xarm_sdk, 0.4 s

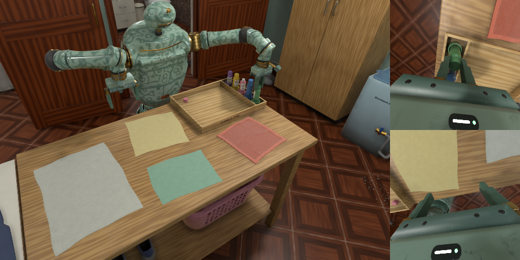R 436 -324 180, -1 0 -100, 0 -100 0, 110. L 596 353 128, 1 0 -100, 1 -100 0, 26. Base. Camera 1393 -556 795, -65 41 -64, 53 85 0
right.set_servo_cartesian([436.1, -324.5, 180.3, -179.8, 0.6, 0.0])
right.set_gripper_position(850)
left.set_servo_cartesian([596.4, 352.9, 127.8, -179.9, -0.5, 0.3])
left.set_gripper_position(200)
base.move(0.0, 0.0, 0.0)

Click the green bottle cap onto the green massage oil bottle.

right.set_servo_cartesian([436.1, -324.6, 180.2, -179.8, 0.6, 0.0])
left.set_servo_cartesian([596.9, 352.7, 118.3, -179.9, -0.4, 0.3])
left.set_gripper_position(0)
base.move(0.2, -0.3, 0.0)
